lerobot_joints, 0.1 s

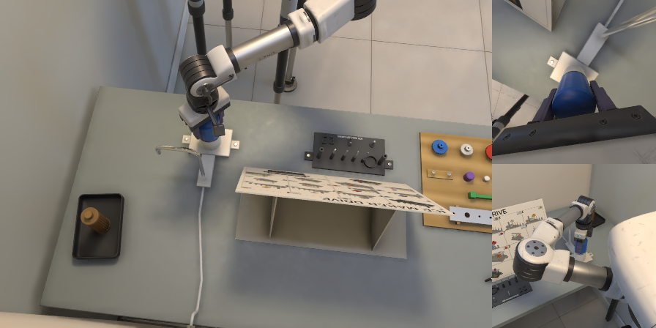R joints -77 106 88 126 76 82 -105, 617 88 950, 0 0 -100, 84 -54 0, 59. Torso joints 632. Base. Camera 1035 325 1901, -35 -11 -93, -32 95 0
{"j1.pos": -77.2, "j2.pos": 106.4, "j3.pos": 88.2, "j4.pos": 125.6, "j5.pos": 75.8, "j6.pos": 82.0, "j7.pos": -104.7, "grip.pos": 53, "t1.pos": 632.1, "forward.pos": 0.0, "left.pos": 0.0, "turn_left.pos": 0.0}

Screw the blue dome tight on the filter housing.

{"j1.pos": -77.2, "j2.pos": 106.2, "j3.pos": 88.0, "j4.pos": 125.7, "j5.pos": 75.9, "j6.pos": 82.3, "j7.pos": -102.0, "grip.pos": 44, "t1.pos": 632.0, "forward.pos": 0.0, "left.pos": 0.0, "turn_left.pos": 0.0}
